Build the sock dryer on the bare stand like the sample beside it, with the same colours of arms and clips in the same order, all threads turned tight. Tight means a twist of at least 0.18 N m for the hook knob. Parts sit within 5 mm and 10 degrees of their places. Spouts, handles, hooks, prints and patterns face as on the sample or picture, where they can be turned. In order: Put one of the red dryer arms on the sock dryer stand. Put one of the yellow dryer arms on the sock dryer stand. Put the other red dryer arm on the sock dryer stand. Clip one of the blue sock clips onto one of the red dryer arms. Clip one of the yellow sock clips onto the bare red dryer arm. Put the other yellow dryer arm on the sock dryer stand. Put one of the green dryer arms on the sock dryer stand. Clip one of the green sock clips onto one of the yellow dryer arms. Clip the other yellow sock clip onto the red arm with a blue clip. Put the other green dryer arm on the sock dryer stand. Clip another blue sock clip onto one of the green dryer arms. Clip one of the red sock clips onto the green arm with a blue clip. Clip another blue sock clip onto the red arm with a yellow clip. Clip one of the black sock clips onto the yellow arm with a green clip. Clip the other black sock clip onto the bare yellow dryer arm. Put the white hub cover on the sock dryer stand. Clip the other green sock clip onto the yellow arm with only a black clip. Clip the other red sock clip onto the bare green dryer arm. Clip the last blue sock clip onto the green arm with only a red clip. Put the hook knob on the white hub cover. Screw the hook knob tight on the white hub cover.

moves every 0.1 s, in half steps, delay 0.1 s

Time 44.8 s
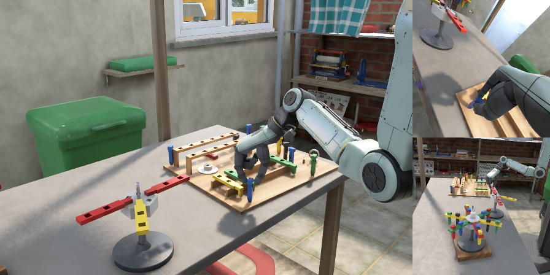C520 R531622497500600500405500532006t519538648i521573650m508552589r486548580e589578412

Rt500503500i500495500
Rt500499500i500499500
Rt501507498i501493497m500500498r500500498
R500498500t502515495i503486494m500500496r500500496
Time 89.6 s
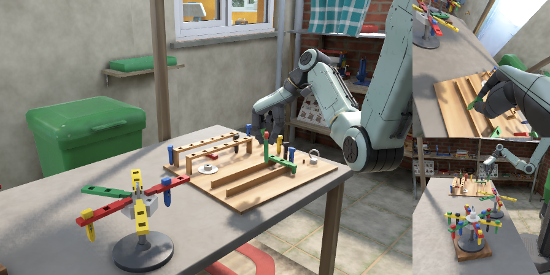C520 R539598516500600501404500529001t519542648i521570650m508554576r486551567e586574434

R410476455500486503500
R413476456500486503500
R413476456498486501500
R410476455498486501500
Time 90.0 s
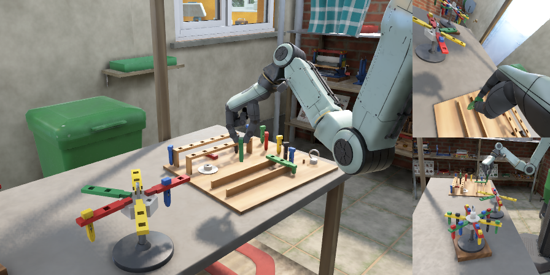C520 R522593508499600501402499520001t519542648i521570650m508554576r486551567e581574434

R410476455500486503500
R412476454500488503500
R412476454500488503500
R412476454500486503500
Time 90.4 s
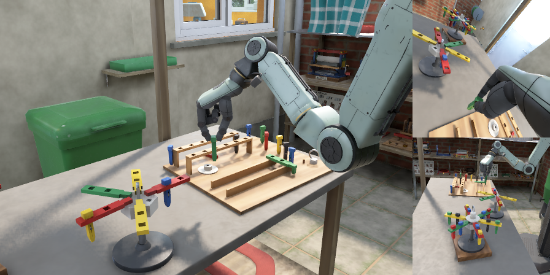C520 R501588498499600501401499510001t519542648i521570650m508554576r486551567e574572435

R410476455498486501500
R410476455498486501500
R411476457500486503500
R413476456500488503500
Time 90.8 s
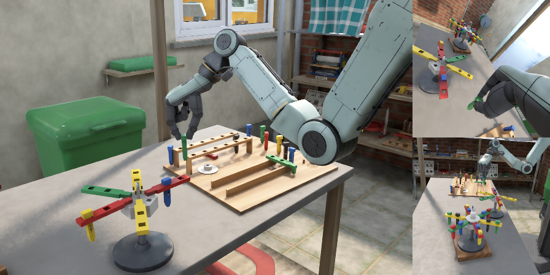C520 R481582488499600500400499499001t519542648i521570650m508554576r486551567e564569437

R412478454500488503500
R412484454500486503500
R418498459500488503500
R429512466500490503500
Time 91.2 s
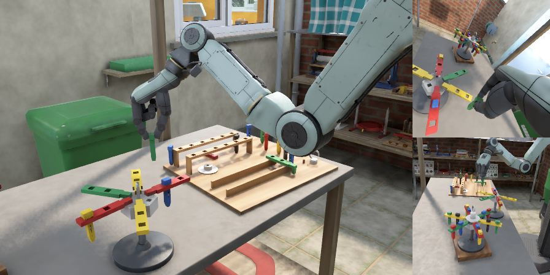C520 R459579477498600500401498488001t519542648i521570650m508554576r486551567e549563439

R456522479500494503500
R484524493
R500516500
hold
